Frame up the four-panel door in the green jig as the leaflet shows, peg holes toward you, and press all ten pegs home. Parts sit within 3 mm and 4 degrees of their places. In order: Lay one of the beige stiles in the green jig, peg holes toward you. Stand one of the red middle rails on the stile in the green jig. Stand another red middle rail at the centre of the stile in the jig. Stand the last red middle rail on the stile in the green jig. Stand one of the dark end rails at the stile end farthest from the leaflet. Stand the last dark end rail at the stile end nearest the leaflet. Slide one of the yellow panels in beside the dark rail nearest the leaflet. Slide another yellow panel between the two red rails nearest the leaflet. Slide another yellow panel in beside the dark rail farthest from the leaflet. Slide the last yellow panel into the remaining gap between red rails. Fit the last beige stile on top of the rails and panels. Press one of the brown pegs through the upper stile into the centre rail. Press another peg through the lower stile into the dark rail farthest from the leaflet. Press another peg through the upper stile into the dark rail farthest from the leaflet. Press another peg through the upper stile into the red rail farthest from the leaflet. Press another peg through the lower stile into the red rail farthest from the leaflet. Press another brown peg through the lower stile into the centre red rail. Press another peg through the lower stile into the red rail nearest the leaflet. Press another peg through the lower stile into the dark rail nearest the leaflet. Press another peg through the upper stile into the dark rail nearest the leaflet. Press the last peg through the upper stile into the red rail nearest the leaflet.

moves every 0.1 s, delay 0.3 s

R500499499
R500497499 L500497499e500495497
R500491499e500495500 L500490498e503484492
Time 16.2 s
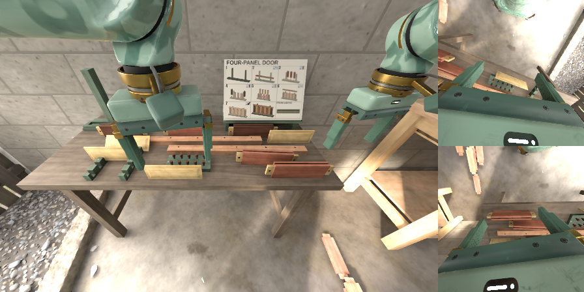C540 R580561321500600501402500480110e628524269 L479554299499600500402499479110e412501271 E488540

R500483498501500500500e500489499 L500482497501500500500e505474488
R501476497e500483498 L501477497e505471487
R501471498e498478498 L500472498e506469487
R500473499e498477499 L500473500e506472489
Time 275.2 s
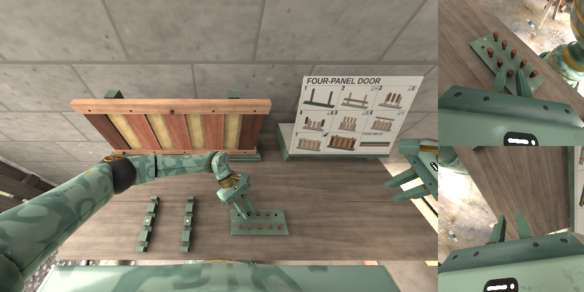C552 R609594285500600500519500598024e637546218 L527645284552559438423501436012e436586293 E500551

hold
L500489500
L498479501
L486474505504502502500
L472474508508504504500
L460477512511506506500
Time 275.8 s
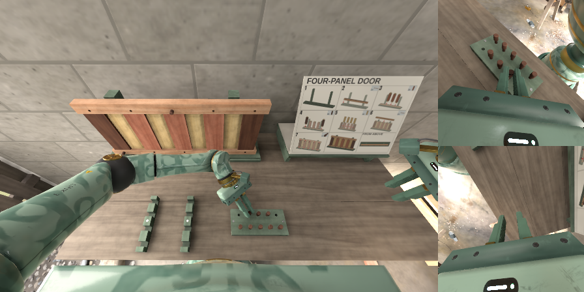C552 R609594285500600500519500598024e637546218 L526641285552559438423501436011e434584294 E500551

L451481515514508508500
L448483517515509508500
L448483517515508508500
L448483517515508508500
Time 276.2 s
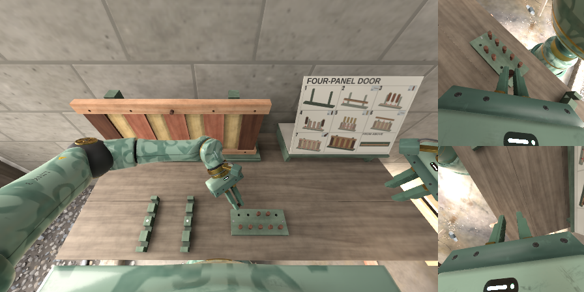C552 R609594285500600500519500598024e637546218 L514632289545570444419504441011e425575298 E500551

L447483518515508509500
L447482518516508509500
L447482518516509509500
L447482518515509509500
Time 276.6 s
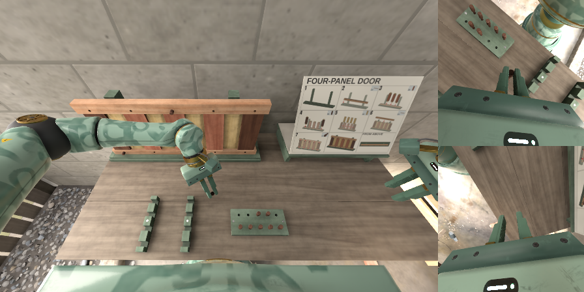C552 R609594285500600500519500598024e637546218 L492624296530585457413507452012e410560299 E500551

L447481519515508509500
L448481519515508509500
L448481519516508509500
L448480518516508508500
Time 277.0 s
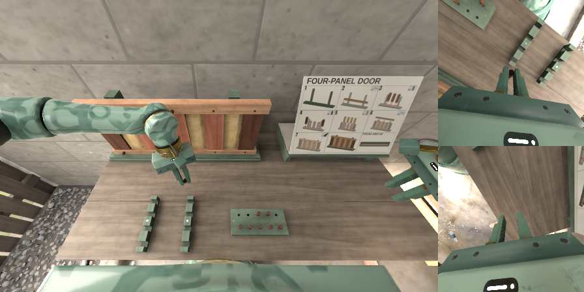C552 R609594285500600500519500598024e637546218 L469616304516596476407506464012e397545295 E500551

L448480518515508508500
L448480519515508509500
L449480519515508509500
L448479519516507509500
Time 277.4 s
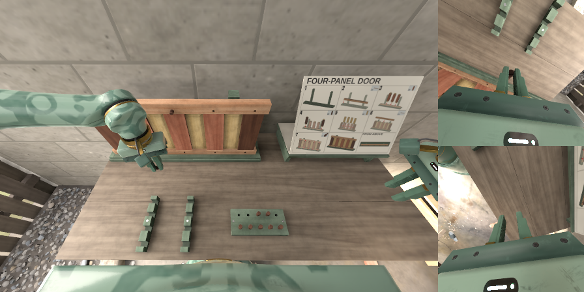C552 R609594285500600500519500598024e637546218 L445607313502600500403502478012e382532282 E500551

L448478519516507509500
L448478519516508509500
L448478519516508509500
L449478518516507509500
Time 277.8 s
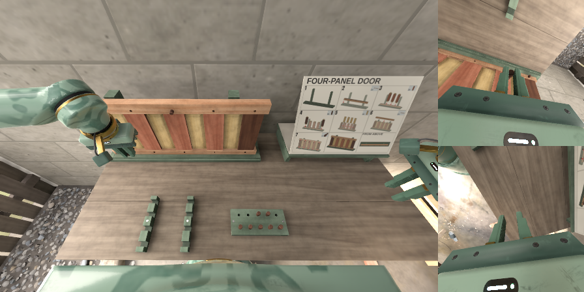C552 R609594285500600500519500598024e637546218 L426599320493598520401495487012e373529270 E500551

L449478519516507509500
L452480522515507509500
L458483525513506508500
L472489526508504505500
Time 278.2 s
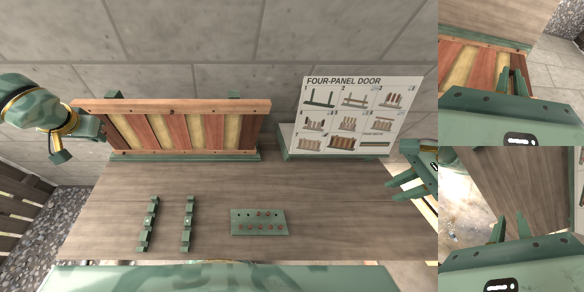C552 R609594285500600500519500598024e637546218 L405590327485589543401486496012e365532253 E500551

L487497524504502502500
L496500515e503493510
L499500506
hold
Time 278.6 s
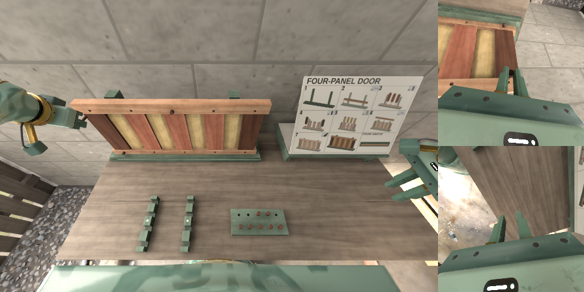C551 R609594285500600501519499598024e637546218 L390584338482580557403477501012e362536244 E500551

hold
hold
L500500502
L500500504
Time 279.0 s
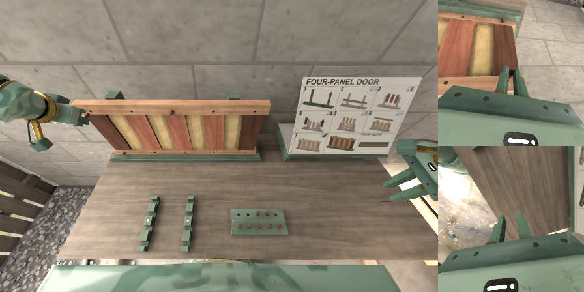C551 R609595285500600500519500598024e637546218 L389586341482580558403477501012e363535247 E500551

L500500506
L500500506
L500500505
L500499505
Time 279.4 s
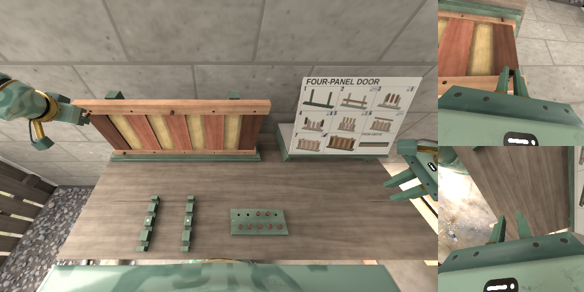C552 R609595285500600500519500598024e637546218 L389586342482580558403477501012e363535248 E500551

L500499506
L500499506
L500500506
L499500506
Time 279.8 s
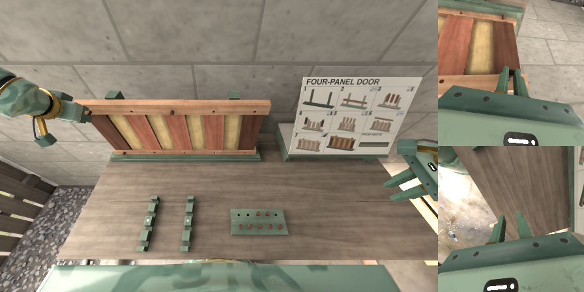C551 R609595285500600500519499598024e637546218 L389586344482580558403477501012e364534250 E500551

L500500506
L500500507
L500500507
R500500500
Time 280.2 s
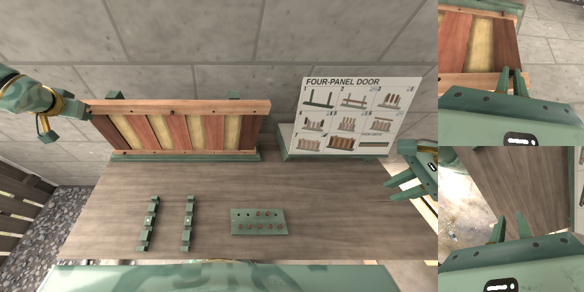C551 R609595285500600501519499598024e637546218 L389586347482580558403477501012e364533252 E500551

L500500503
hold
hold
L499501507
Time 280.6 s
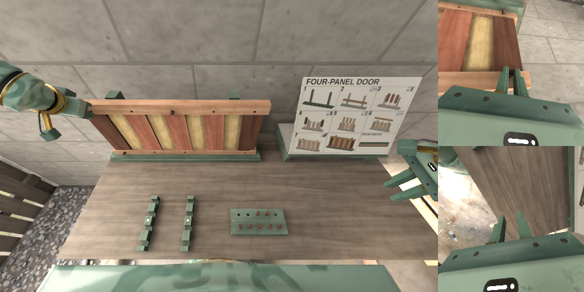C551 R609595285500600501519499598024e637546218 L389586348482580557403477501012e365533254 E500551

L500501511
Re501500500 L500500514e505493511
L500500516
L500500513
L499500509
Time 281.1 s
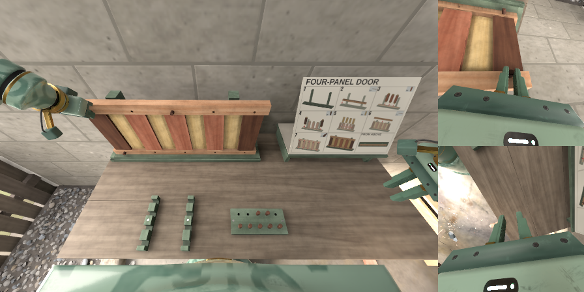C551 R609595285500600501519499598024e637546219 L389586350482580557403477501012e366532256 E500551

L499500505
L499500500
L500500500
hold
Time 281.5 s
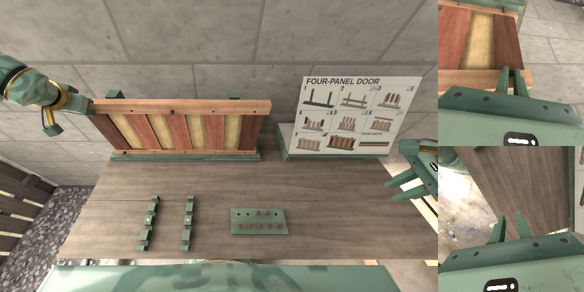C551 R609594285500600501519499598024e637546219 L389585351482581556403477501012e367530258 E500551

hold
L501500501501500500510
L500500500500500500508
hold
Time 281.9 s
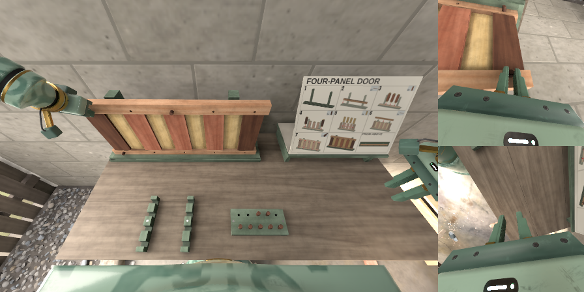C551 R609594285500600501519499598024e637545218 L389585350481580557403477501012e366531255 E500551

hold
L500500496
L500500489
L499500484
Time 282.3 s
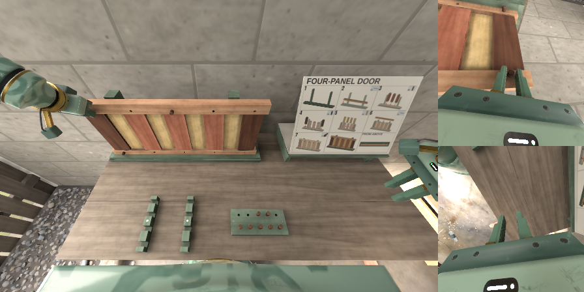C552 R609594285500600500519500598024e637545218 L389585350481580557403477501020e366531255 E500551

L499501482
L500501486
hold
hold
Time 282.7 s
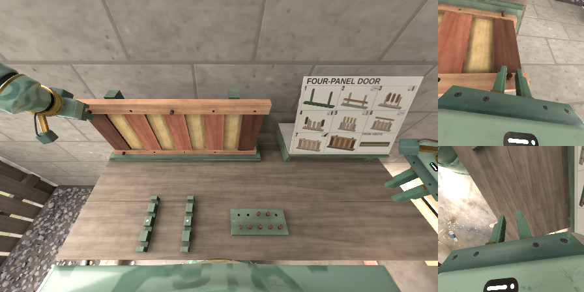C552 R609594285500600500519500598024e637545218 L389585345482580558403477500020e365532252 E500551

L500500500
L500500499500500500481
hold
hold
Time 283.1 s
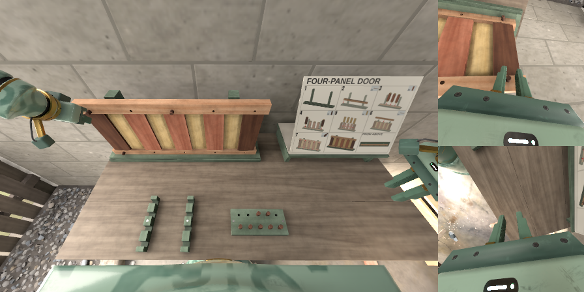C552 R609594285500600500519500598024e637545218 L389586342482580557403477501020e364534249 E500551

hold
L500500501
L500500504
L500499507
L500499508
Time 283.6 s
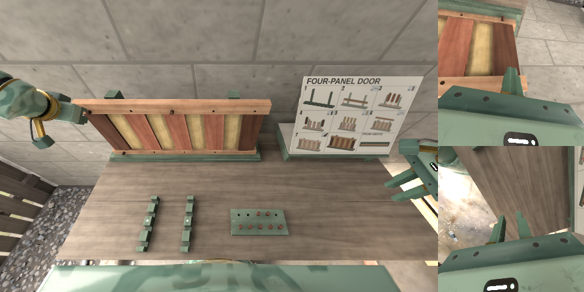C552 R609594285500600500519500598024e637545218 L389586342482580557403477501000e364534248 E500551

L500500507
L500500507
L500499507
L500498509
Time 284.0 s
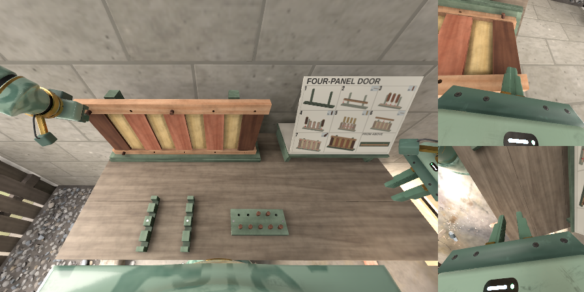C552 R609594285500600500519500598024e637545218 L389586345481580557403477501000e364533251 E500551

L500499510
hold
L500498508502501501500
hold
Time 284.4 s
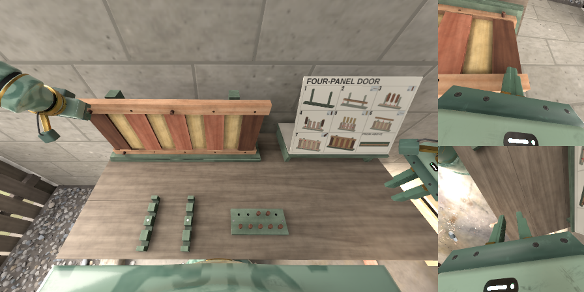C551 R609594285500600501519499598024e637546218 L389586347481580557403477500000e365532254 E500551

L500499508
hold
hold
L500498502
L500497492
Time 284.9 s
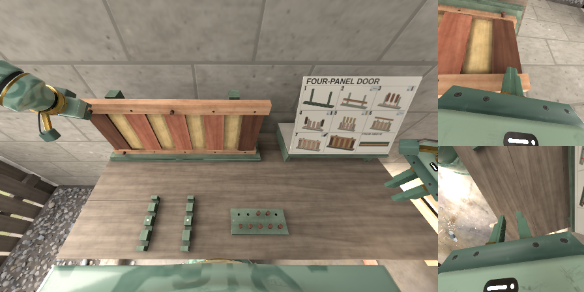C551 R609594285500600501519499598024e637546218 L389586347481581556403477501000e365532255 E500551

L505500478499499499500
L516504466495497497500
L529510465491495495510
L540516470487494493507
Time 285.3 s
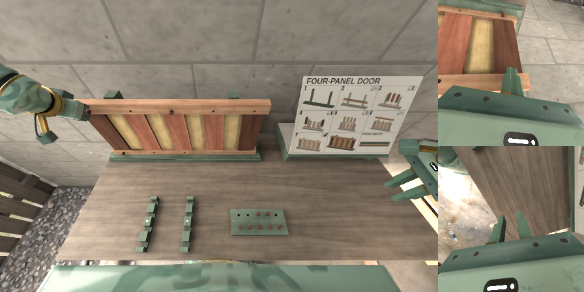C552 R609594285500600500519500598024e637545217 L389586344481580557403477501000e364532251 E500551

L546520474485493492500e512485529
L549520475484492492505
L548518475484492492506
L548519474483492492500
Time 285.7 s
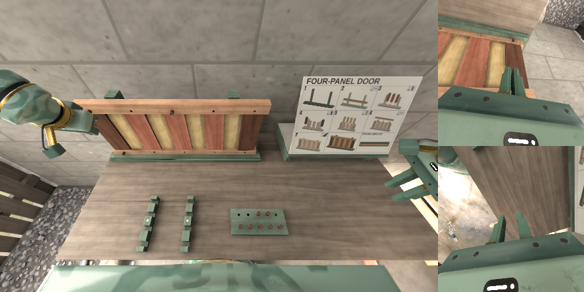C552 R609594285500600500519500598024e637545218 L403591331485589543401485496004e364533251 E500551

L549520474483492492503
L549519475484493491500
L549518474484493491500
L549518474484492491500
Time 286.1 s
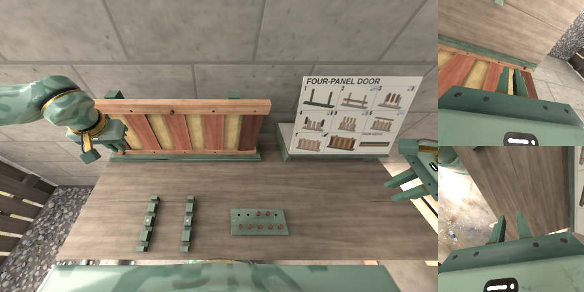C552 R609594285500600500519500598024e637545218 L423599321491597520401493487013e371528266 E500551

L549518474484492491505
L549517475484492491500
L549516475484492491503
L549516474484492491500e524522522
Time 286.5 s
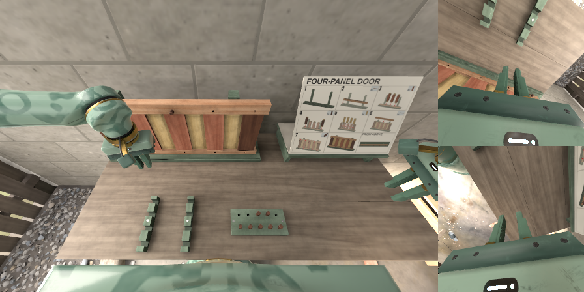C552 R609594285500600500519500598024e637545218 L447608309503600494403501474018e382532283 E500551

L550516475484492491500
L550516475484492491500
L549516475484492491500
L550516475484492491500
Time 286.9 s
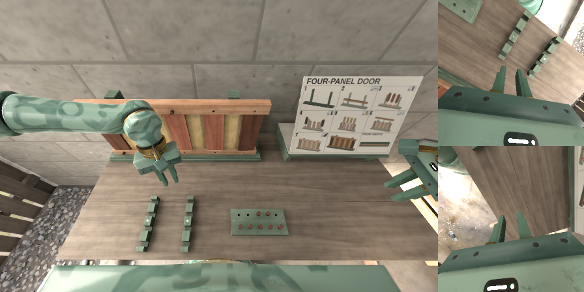C552 R609594285500600500519500598024e637545218 L465614299515596475407505464021e390539290 E500551

L551515475484492491503
L550514476485492491500
L550514476485492491500
L550515476484491491500
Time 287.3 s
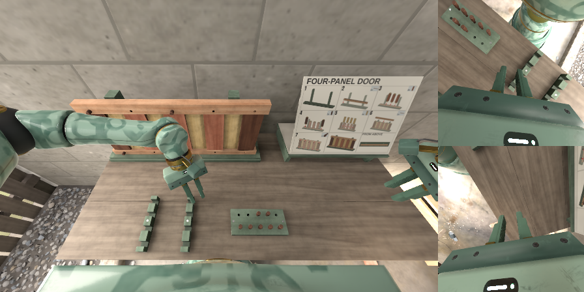C552 R609594285500600500519500598024e637545218 L486621289529585456412506452021e401552297 E500551

L548517478485492492500
L544521480486493493500
L532524485490494494500
L516526491495496496500
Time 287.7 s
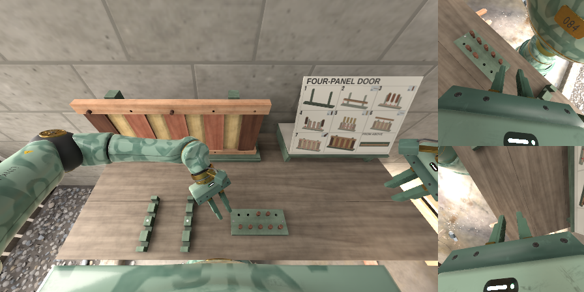C552 R609594285500600500519500598024e637545218 L507628279544569442419503442024e413568298 E500551

L506520497
L502510499
hold
hold
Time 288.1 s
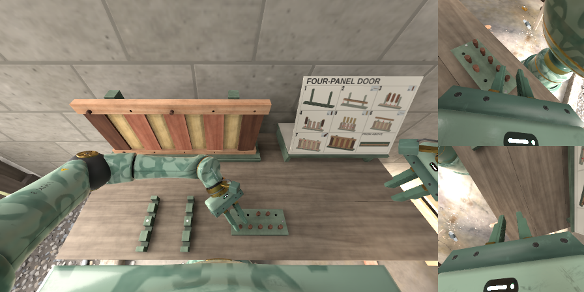C552 R609594285500600500519500598024e637545218 L518638274552558437423500436024e422582293 E500551

L499500500
L499503500
L500508500
L500512500
L500513500
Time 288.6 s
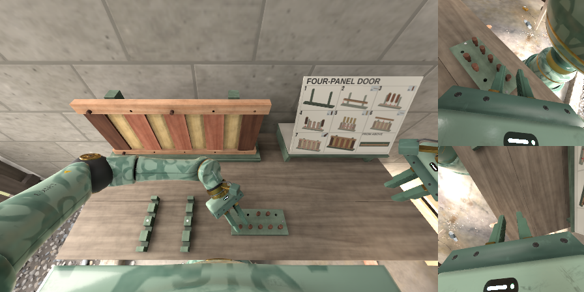C552 R609594285500600500519500598024e637545218 L518640274552558438423501436024e423584292 E500551

L500510500
hold
hold
L500500500500500500476
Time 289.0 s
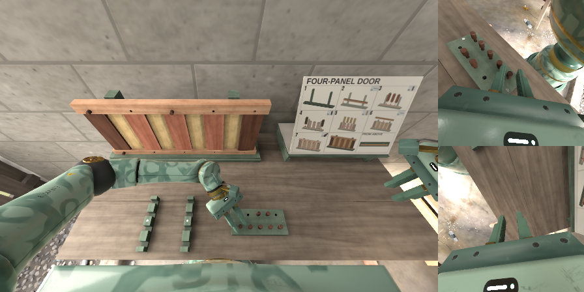C552 R609594285500600500519500598024e637545218 L518644274552558438423501436024e424586291 E500551

hold
hold
hold
hold
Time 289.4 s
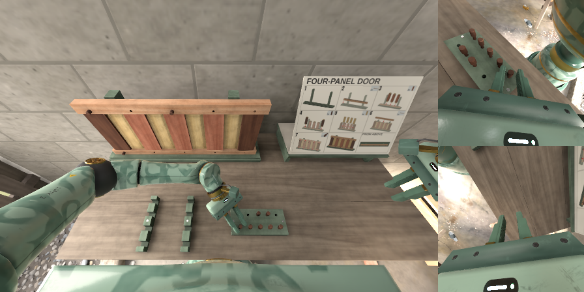C552 R609594285500600500519500598024e637545218 L518645274552558438423501436023e425586291 E500551

hold
L500489500
L498478501501500500500
L489473506505501501500
L479473512509503502500
L471476517513504504500
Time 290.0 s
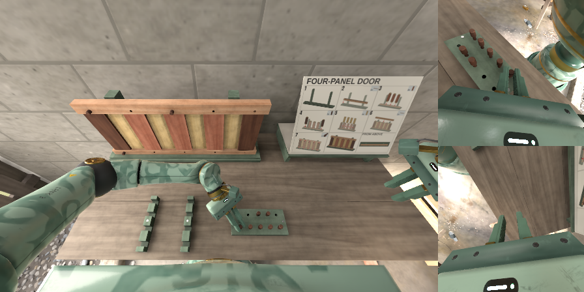C552 R609594285500600500519500598024e637545218 L518644274552558438423501436011e424586291 E500551

L465480520516504505500
L462481522517505505500
L461481524518505504500
L462481524518505505500
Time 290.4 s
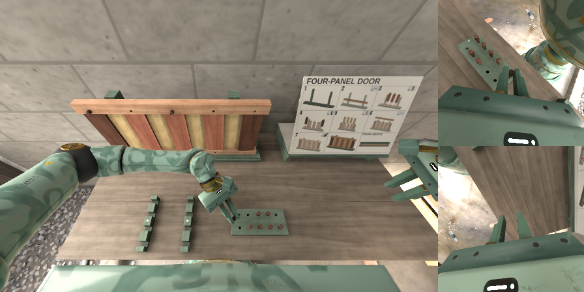C552 R609594285500600500519500598024e637545218 L510633279549567445421507439012e416575296 E500551

L462481523517505505500
L461480524517505505500
L462481524517505505500
L462480524518505505500
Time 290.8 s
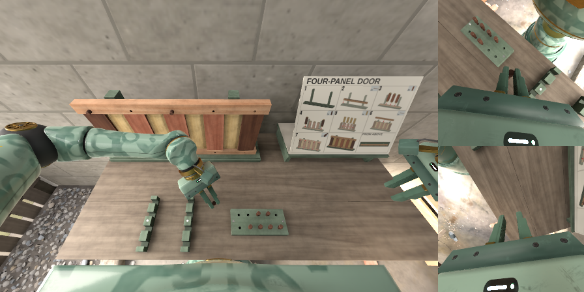C552 R609594285500600500519500598024e637545218 L494625289541583461417517447012e404560296 E500551

L462480524518505505500e477469485
L462480524518505506500
L462479525518505506500
L462478525518505505500
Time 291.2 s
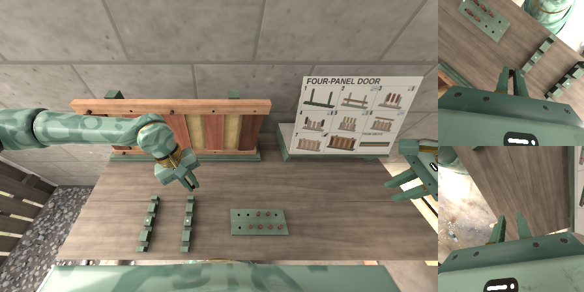C552 R609594285500600500519500598024e637545218 L478616299533592482412524458012e392547291 E500551

L461478525518505505500
L461478525518504505500
L462478525518504505500
L463478524518505505500
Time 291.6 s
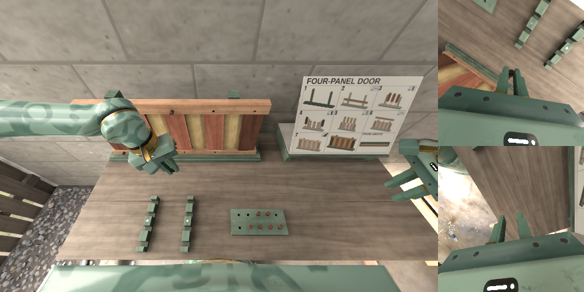C552 R609594285500600500519500598024e637545218 L462607309526596505408527471012e382536283 E500551

L463478524517504505500
L462477524518504505500
L463477524518504505500
L466479527517504505500
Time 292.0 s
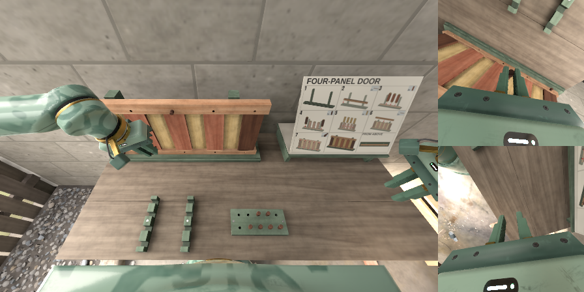C552 R609594285500600500519500598024e637545218 L446597320521593529405526485012e372533269 E500551

L470482529515504504500
L481489529509502503500
L491497525504500501500
L498500515
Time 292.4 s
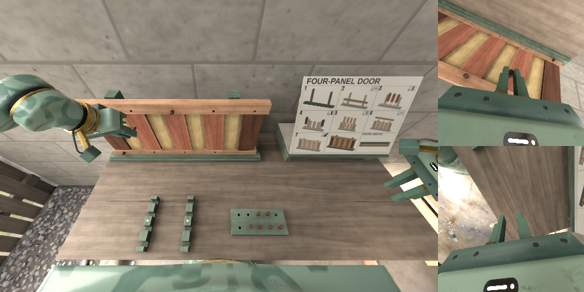C551 R609594285500600501519499598024e637545218 L430588331518585550402522498012e366534257 E500551

L500500505501500500500
hold
hold
hold
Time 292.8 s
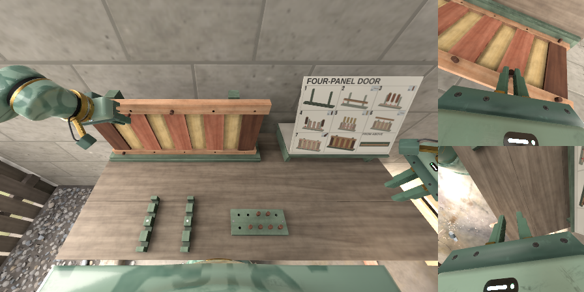C552 R609594285500600500519500598024e637545217 L425585341517580557402520501012e366534257 E500551

hold
L500500500
L500500503
L500499505
